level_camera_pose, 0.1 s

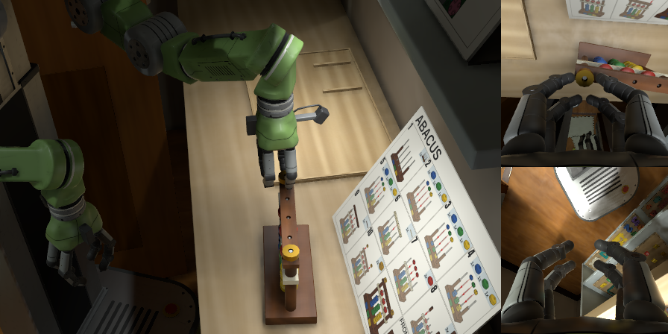R -338 940 799, 0 100 0, 69 0 72, 30, tips 18 -23 146, 18 23 147, -18 23 147, -18 -23 147. L 16 804 886, 0 100 0, 14 0 -99, 30, tips 19 23 146, 18 -22 146, -18 -11 142, -18 11 142. Base. Camera 982, -2 66 75, 100 4 0
R416735450500600500569500572030t500500500i500500500m500500500r500500500 L504701471500600500514500401030t500500500i500500500m500500500r500500500 B500500500

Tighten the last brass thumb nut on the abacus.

Rt500499500i500501500m500501500r500499500 L505701469500600500562500421030t500500499i500499500m500494501r500506501
